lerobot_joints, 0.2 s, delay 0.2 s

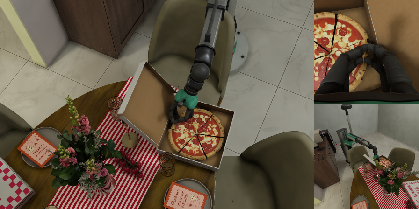R joints 20 155 184 -17 -61 109, 913 -379 39, 37 -41 -83, -60 -79 12, 0, tips 18 -3 147, 18 7 148, -18 0 144, -18 -16 145. Torso joints 664. Camera 1579 -455 1425, -47 0 -88, 8 100 -5
{"j1.pos": 19.9, "j2.pos": 155.3, "j3.pos": 183.9, "j4.pos": -17.1, "j5.pos": -60.6, "j6.pos": 109.5, "grip.pos": 0, "thumb_x.pos": 18.4, "thumb_y.pos": -2.6, "thumb_z.pos": 147.0, "index_x.pos": 18.4, "index_y.pos": 6.6, "index_z.pos": 148.1, "middle_x.pos": -18.4, "middle_y.pos": -0.1, "middle_z.pos": 144.1, "ring_x.pos": -18.4, "ring_y.pos": -16.4, "ring_z.pos": 145.3, "t1.pos": 664.0}

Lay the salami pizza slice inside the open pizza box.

{"j1.pos": 18.4, "j2.pos": 174.1, "j3.pos": 202.4, "j4.pos": -23.4, "j5.pos": -70.2, "j6.pos": 109.6, "grip.pos": 0, "thumb_x.pos": 18.4, "thumb_y.pos": 23.5, "thumb_z.pos": 130.7, "index_x.pos": 18.4, "index_y.pos": -31.3, "index_z.pos": 122.3, "middle_x.pos": -18.4, "middle_y.pos": -27.8, "middle_z.pos": 123.8, "ring_x.pos": -18.4, "ring_y.pos": 15.4, "ring_z.pos": 127.9, "t1.pos": 664.0}
